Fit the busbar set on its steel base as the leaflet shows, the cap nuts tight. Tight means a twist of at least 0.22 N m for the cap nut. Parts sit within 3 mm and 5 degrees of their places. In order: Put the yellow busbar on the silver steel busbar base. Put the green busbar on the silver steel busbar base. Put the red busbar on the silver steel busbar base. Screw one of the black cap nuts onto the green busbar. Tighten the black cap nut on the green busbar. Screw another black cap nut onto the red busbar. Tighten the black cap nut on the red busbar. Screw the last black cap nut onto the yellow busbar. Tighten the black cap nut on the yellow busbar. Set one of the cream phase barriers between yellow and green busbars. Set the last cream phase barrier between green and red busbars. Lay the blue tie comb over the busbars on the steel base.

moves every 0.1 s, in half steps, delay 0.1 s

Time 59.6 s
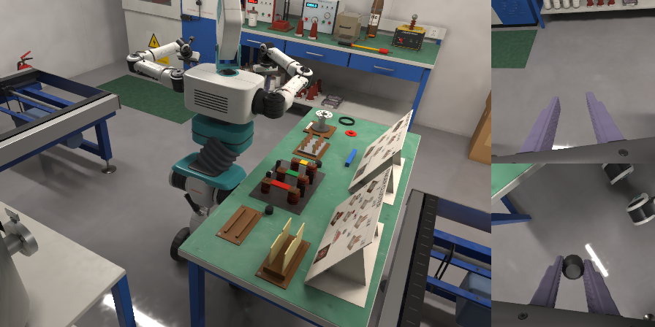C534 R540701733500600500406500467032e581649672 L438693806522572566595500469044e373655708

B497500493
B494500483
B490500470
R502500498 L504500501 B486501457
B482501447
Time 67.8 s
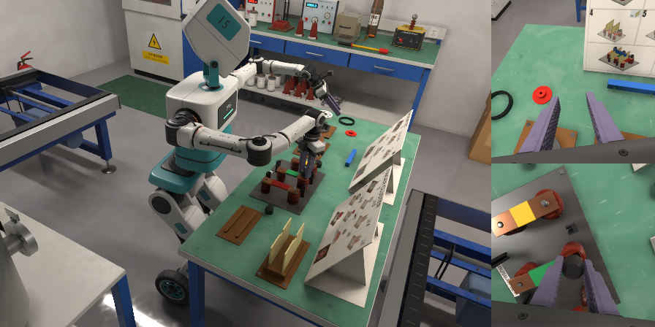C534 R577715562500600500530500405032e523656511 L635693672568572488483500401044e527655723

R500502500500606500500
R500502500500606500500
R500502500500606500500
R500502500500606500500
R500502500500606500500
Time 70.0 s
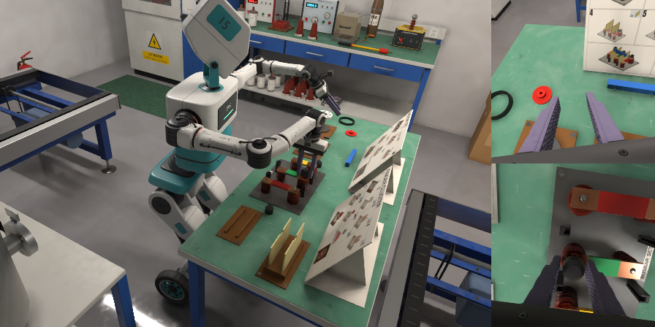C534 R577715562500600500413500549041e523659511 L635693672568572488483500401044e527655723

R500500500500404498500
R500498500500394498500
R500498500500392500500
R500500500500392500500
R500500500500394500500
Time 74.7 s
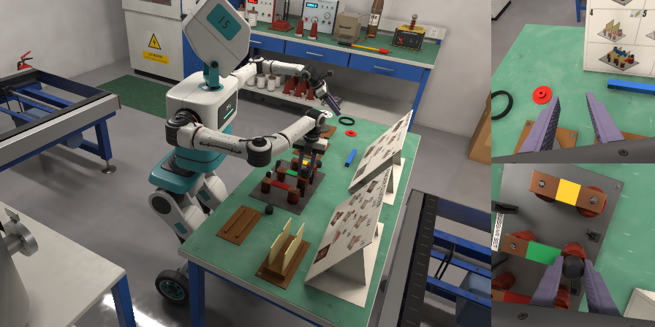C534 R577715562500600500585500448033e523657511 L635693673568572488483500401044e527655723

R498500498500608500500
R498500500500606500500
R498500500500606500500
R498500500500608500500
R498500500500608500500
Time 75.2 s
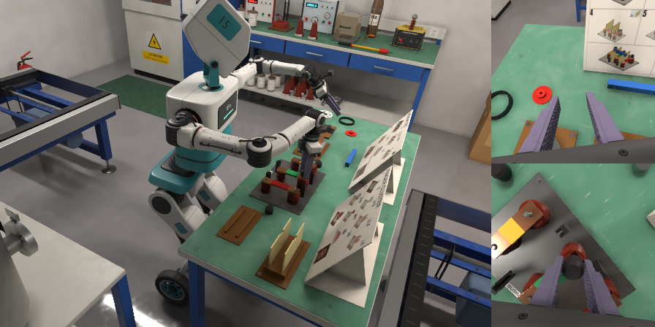C534 R578715562500600500502500400033e523658511 L635693672568572488483500401044e527655723

R498500500500606500500
R498500500500606500500
R498500500500608500500
R500500500500608500500
R500500500500606500500
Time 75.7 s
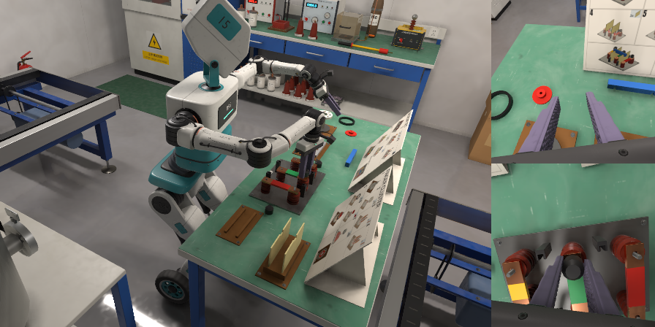C534 R577715562500600500416500446033e523658511 L635693673568572488483500401044e527655723

R500500500500606500500
R500500500500608500500
R500500500500608500500
R500500500500582500500
R500500500500540500500
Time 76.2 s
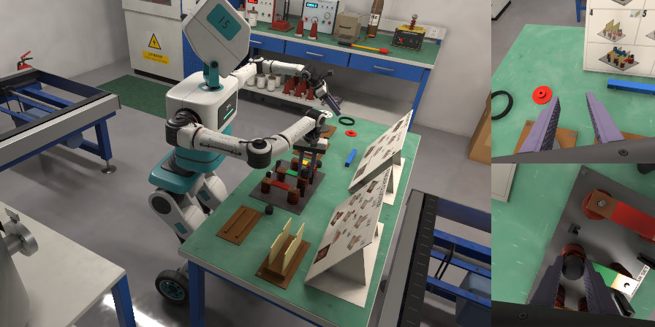C534 R577715562500600500408500540033e523659511 L635693672568572488483500401044e527655723

hold
hold
R500500500500500500510
R500500500500500500508
hold
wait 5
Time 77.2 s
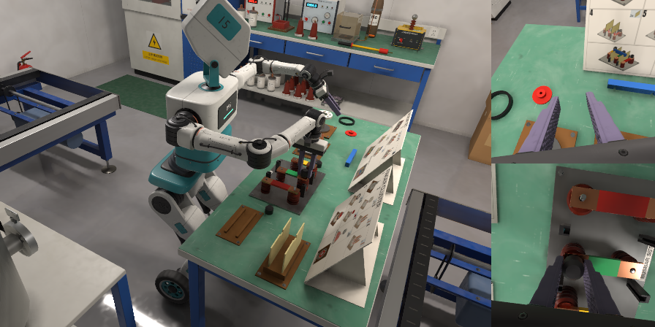C534 R577715562500600500413500549035e523659511 L635693672568572488483500401044e527655723

hold
hold
R500500500500492500500
R500500500500456500500
R500500500500416500500
R500500500500396500500
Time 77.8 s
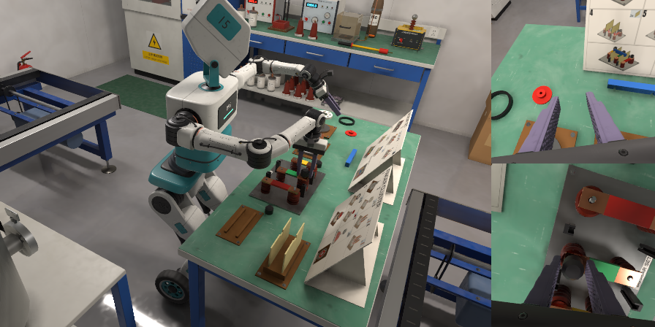C534 R577715562500600500402500518041e523659511 L635693672568572488483500401044e527655723

R500498500500392500500
R500498500500394498500
R500500500500394498500
R500500500500392500500
R500500500500392500500
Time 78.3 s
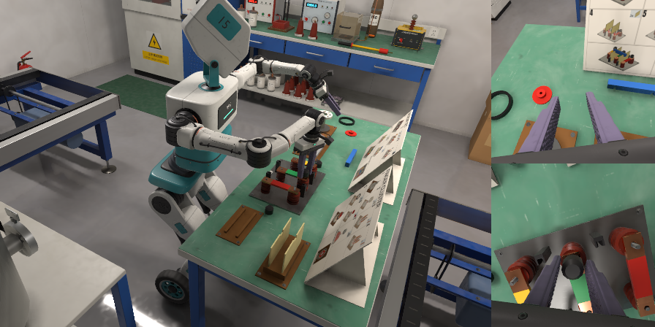C534 R577715562500600500432500426041e523658511 L635693672568572488483500401044e527655723

R500500500500394500500
R500500500500394500500
R502500500500394500500
R500500500500394500500
R500500500500392500500
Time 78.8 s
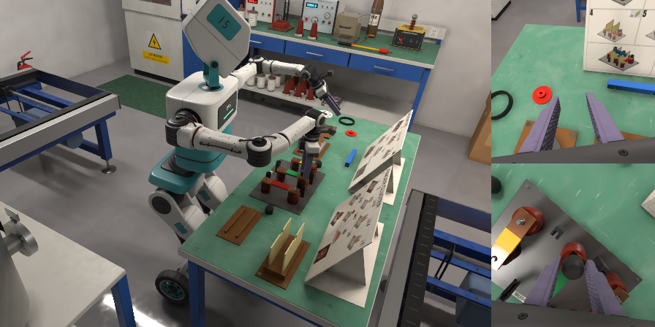C534 R577715562500600500526500403041e523657511 L635693672568572488483500401044e527655723

R500500500500392500500
R500500500500394500500
R500500500500394500500
R500500500500394500500
R500500500500394500500
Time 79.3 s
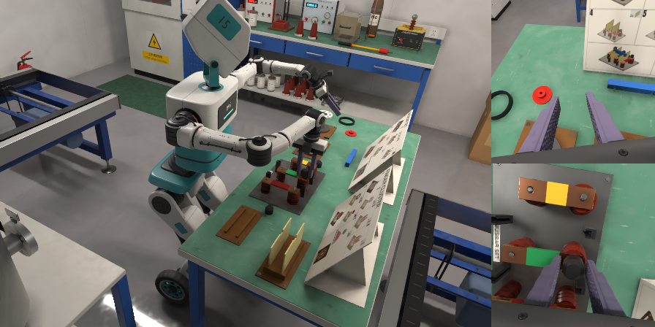C534 R577715562500600500592500461041e523656511 L635693672568572488483500401044e527655723

R500500500500392500500
R500500500500392500500
R500500500500394500500
R500500500500394500500
R500500500500392500500
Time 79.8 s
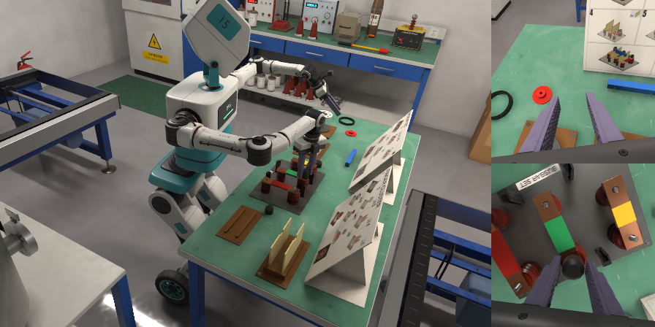C534 R577715562500600500576500565041e523656511 L635693672568572488483500401044e527655723

R500500500500392500500
R500500500500394500500
R500500498500402500500
R500500498498438500500
R500500500498478500500
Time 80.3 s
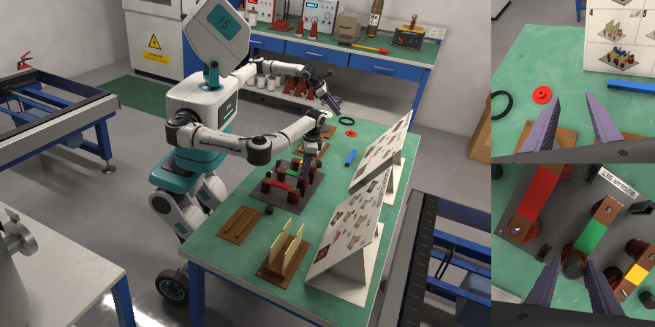C534 R577715562500600500502500600041e523656511 L635693672568572488483500401044e527655723

hold
R500498500500500500460
hold
R500500500
hold
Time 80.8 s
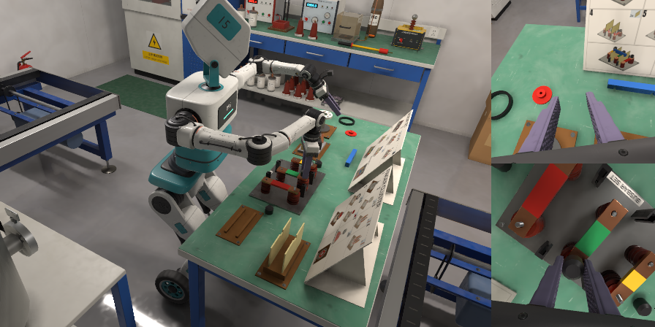C534 R577715562500600500498500600032e523655511 L635693673568572488483500401044e527655723

R500500500500508500500
R500500500500546500500
R500500500500584500500
R500500500500602500500
R500500500500606500500
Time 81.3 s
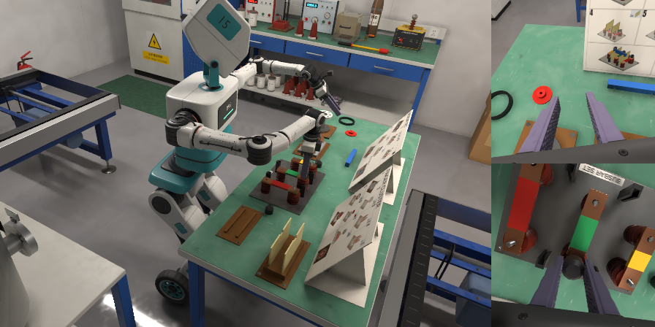C534 R577715562500600500539500592032e523655511 L635693672568572488483500401044e527655723

R500500498500608500500e498508498
R500502498500608500500
R500502498500608500500
R500502498500608500500
R500502498500606500500
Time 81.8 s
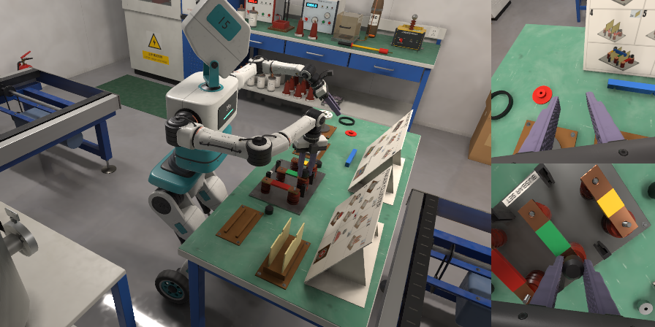C534 R577715562500600500600500505032e523656511 L635693673568572488483500401044e527655723

R500502498500606500500
R500502498500608500500
R500502498500608500500
R500502498500606500500
R498502498500606500500
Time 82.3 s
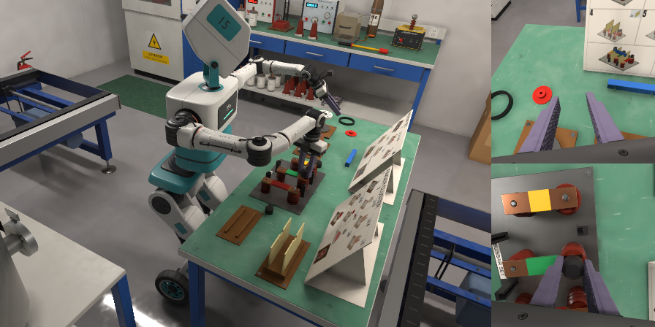C534 R577715562500600500558500419032e523657511 L635693673568572488483500401044e527655723

R498502498500608500500
R498502500500608500500
R498502500500608500500e500510500 Le500498500
R498502500500606500500
R498502500500606500500
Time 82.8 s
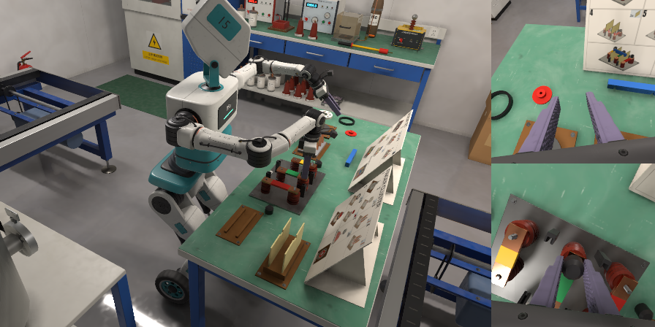C534 R578715562500600500462500407032e523658511 L635693672568572488483500401044e527655723

R498502500500606500500
R498502500500608500500
R498502500500608500500
R500502500500606500500
R500502500500606500500
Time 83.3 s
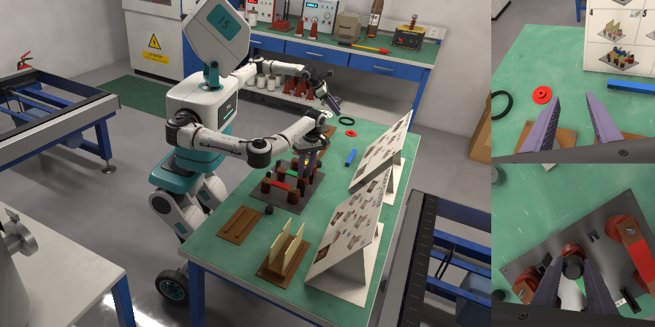C534 R577715562500600500402500483032e523659511 L635693672568572488483500401044e527655723

R500502500500608500500
R500502500500600500500
R500502500500562500500
R500502500500522500500
hold
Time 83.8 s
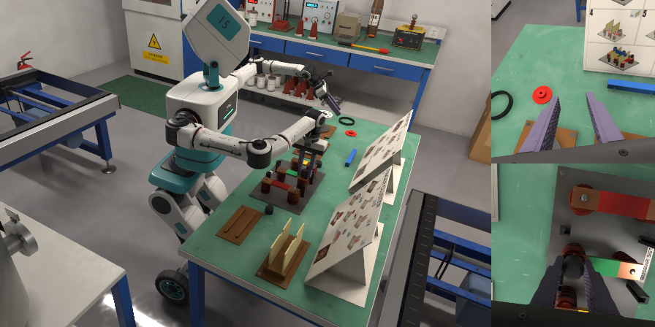C534 R577715562500600500412500548032e523659511 L635693673568572488483500401044e527655723

hold
R500502500500500500510
R500502500500500500509
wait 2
R500500500500492500500
R500498500500454500500
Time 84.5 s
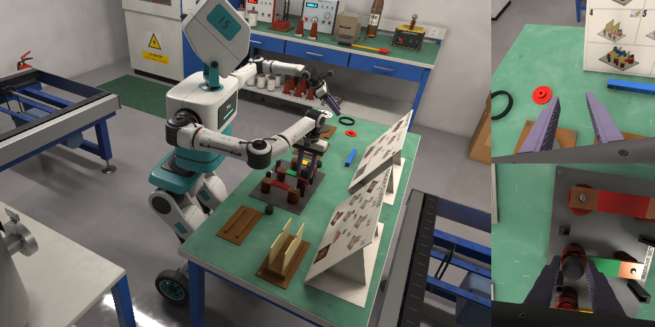C534 R577716562500600500413500548041e523659511 L635693672568572488483500401044e527655723

R500498500500414500500
R500500500500396500500
R500500500500394500500
R500500500500394500500
R502500500500394500500
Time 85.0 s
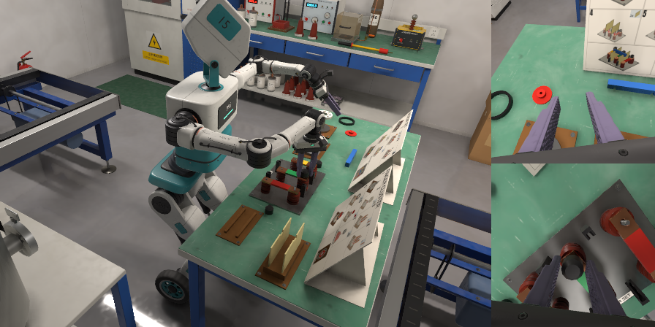C534 R577715562500600500409500459041e523658511 L635693672568572488483500401044e527655723

R502500500500392500500
R500500500500392500500
R500500500500394498500
R500500500500394498500
R500500500500392500500
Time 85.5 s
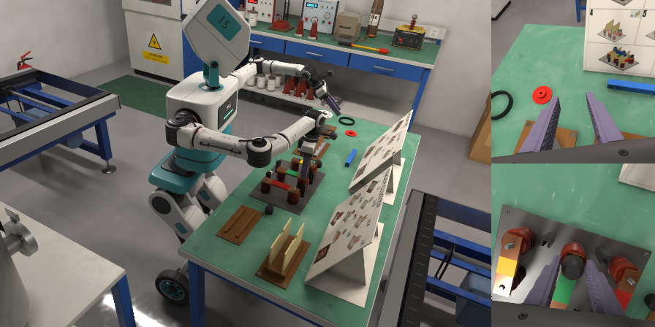C534 R577715562501600500486500401041e523657511 L635693672568572488483500401044e527655723

R500500500500392500500
R500500500500394500500
R500500500500394500500
R500500500500394500500
R500500500500392500500
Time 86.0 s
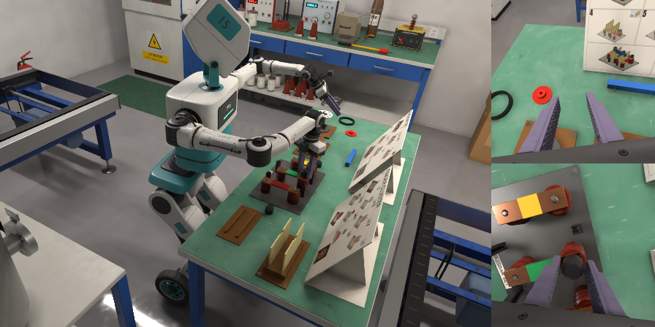C534 R577715562500600500569500428041e523657510 L635693672568572488483500401044e527655723

R500500500500392500500
R500500500500394500500
R500500500500394500500
R500500500500394500500
R500500500500394500500
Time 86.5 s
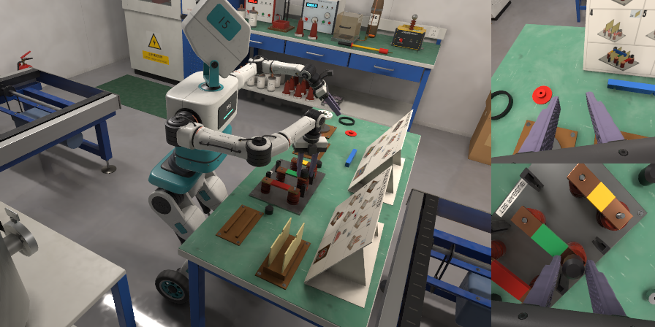C534 R577715562500600501595500530041e523656510 L635693672568572488483500401044e527655723

R500500500500392500500
R500500500498392500500
R500500500498394500500
R500500502500394500500
R500500500500400500500
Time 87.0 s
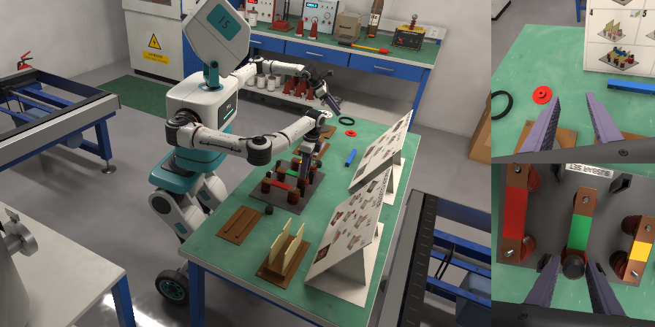C534 R577715562500600500535500594041e523656511 L635693673568572488483500401044e527655723

R500500500500438500500
R500500500500478500500
hold
R500500500500500500460
hold
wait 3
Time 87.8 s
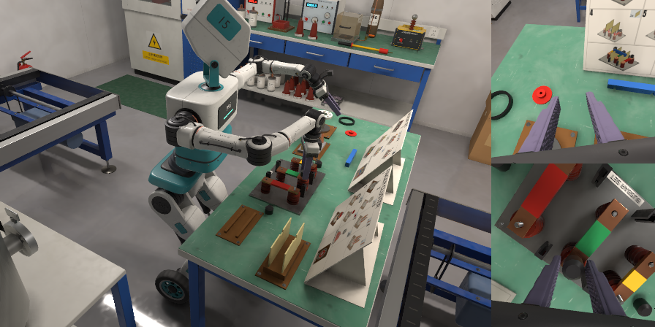C534 R577715562500600500498500600041e523656511 L635693672568572488483500401044e527655723

hold
hold
hold
R500500500500508500500
R500500500500546500500
R500500500500584500500
